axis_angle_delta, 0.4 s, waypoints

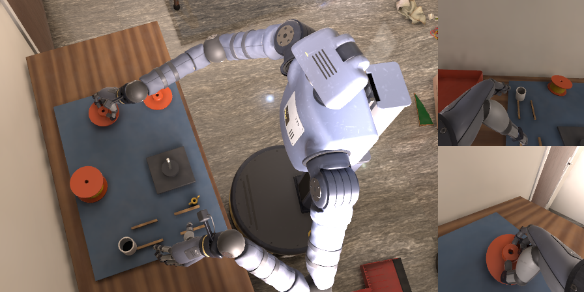R 714 -273 833, 37 27 -89, 59 -81 0, 22, tips 17 20 107, 17 72 108, 6 44 66, -10 40 59, -21 39 54. L 507 248 1002, 29 -54 -79, -88 -47 0, 96, tips 15 12 123, 21 -106 124, 4 -106 125, -13 -107 122, -28 -104 102. Base. Camera 430 505 2355, -7 -36 -93, -99 16 1

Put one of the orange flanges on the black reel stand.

right position: -4.9 5.8 5.0; rotation: 0.05 0.05 1.00 5.1; gripper: 0.7; thumb: 0.0 0.8 -0.2; index: 0.1 -0.8 -0.3; middle: 0.0 0.1 -0.3; ring: -0.1 0.2 -0.3; little: 0.0 0.2 -0.3
left position: 0.0 0.0 0.0
base: 0.0 0.0 0.0
